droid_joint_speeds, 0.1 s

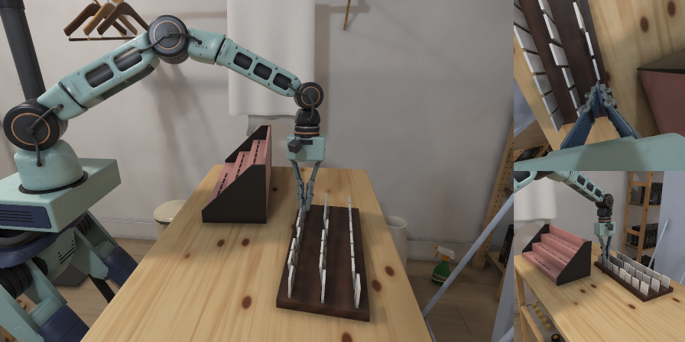R joints -26 57 -20 64 10 63 104, 644 134 65, 0 -15 -99, -100 7 -1, 4. Torso joints 334. Base. Camera 647 -647 482, -15 91 -38, 99 15 -3

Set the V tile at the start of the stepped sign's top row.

[0.00, -0.05, -0.01, -0.01, -0.01, 0.06, 0.00, 1.00, 0.000, 0.000, 0.000, 0.00]
